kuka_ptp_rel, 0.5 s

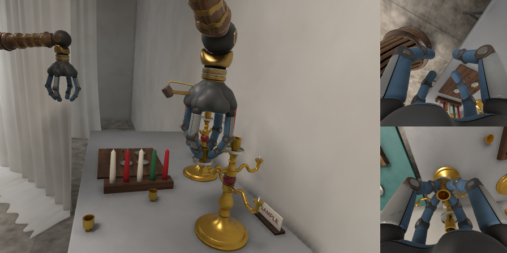R joints 84 94 -111 108 87 -69 12, 537 -562 267, 0 0 -100, 98 20 0, 26, tips 0 -23 179, 23 -1 179, 1 22 179, -23 1 179. L joints 84 66 -100 132 66 -98 -83, 471 359 259, 0 0 -100, 66 75 0, 59, tips 0 40 179, 39 0 179, 0 -39 179, -39 0 179. Torso joints 468. Camera 93 -936 468, 69 68 -24, 71 -69 11

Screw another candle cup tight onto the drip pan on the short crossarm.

R: PTP_REL {A1 0.29, A2 -1.16, A3 0.77, A4 0.14, A5 -1.26, A6 -1.15, A7 51.44}
R: GRIP(8.9)
R: SET_thumb({thumb_x 0.0, thumb_y 8.1, thumb_z -4.5})
R: SET_index({index_x -12.0, index_y 0.3, index_z -7.0})
R: SET_middle({middle_x -0.7, middle_y -12.5, middle_z -7.0})
R: SET_ring({ring_x 12.1, ring_y -0.2, ring_z -7.7})
L: PTP_REL {A1 0.10, A2 -0.13, A3 -0.30, A4 -0.11, A5 -0.30, A6 0.17, A7 -0.13}
L: GRIP(59.3)
SET_torso({t1 2.5})
